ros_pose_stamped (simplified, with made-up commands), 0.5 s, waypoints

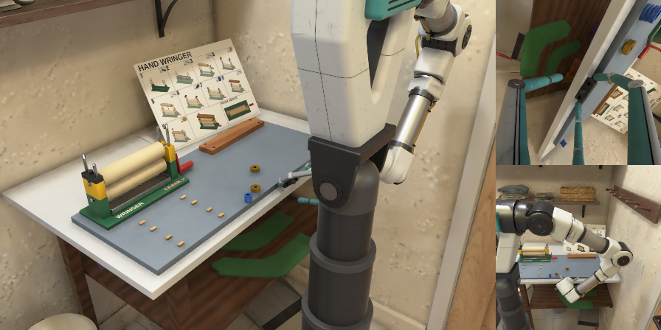R 315 -312 1, 78 -11 -61, 61 -8 79, 73, tips 0 -43 199, 37 21 199, -37 21 199. Base. Camera -306 624 706, 56 -67 -49, -77 -63 -3
pose: {position: {x: 0.3145, y: -0.3123, z: 0.0009}, orientation: {x: 0.677, y: 0.591, z: 0.290, w: 0.330}}
gripper: {position: 0.0727}
thumb: {thumb_x: 0.0000, thumb_y: -0.0430, thumb_z: 0.1993}
index: {index_x: 0.0370, index_y: 0.0212, index_z: 0.1994}
middle: {middle_x: -0.0369, middle_y: 0.0212, middle_z: 0.1990}
base: {forward: 0.0000, left: 0.0000, turn_left: 0.000}

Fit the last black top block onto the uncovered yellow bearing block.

pose: {position: {x: 0.3171, y: -0.3123, z: -0.0007}, orientation: {x: 0.677, y: 0.591, z: 0.289, w: 0.330}}
gripper: {position: 0.0631}
thumb: {thumb_x: 0.0000, thumb_y: -0.0380, thumb_z: 0.1993}
index: {index_x: 0.0329, index_y: 0.0192, index_z: 0.1994}
middle: {middle_x: -0.0329, middle_y: 0.0192, middle_z: 0.1990}
base: {forward: 0.0000, left: 0.0001, turn_left: 0.000}
